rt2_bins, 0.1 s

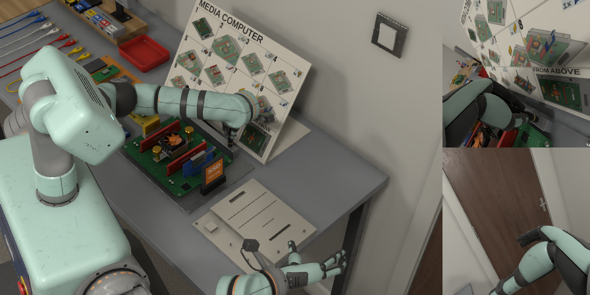R 439 -177 257, 72 60 -34, 67 -74 11, 81, tips 13 -10 103, 18 89 104, 3 90 105. L 538 329 86, 0 0 -100, -20 -98 -1, 4, tips 13 -31 104, 18 -48 106, 3 -46 105. Base. Camera -85 -733 1306, 34 61 -72, 88 -48 1

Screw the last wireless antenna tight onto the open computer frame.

0 128 128 128 128 128 128 0 128 128 128 128 128 128 128 128 128 128 128 128 128 128 98 255 129 125 126 128 130 127 128 129 127 128 128 128
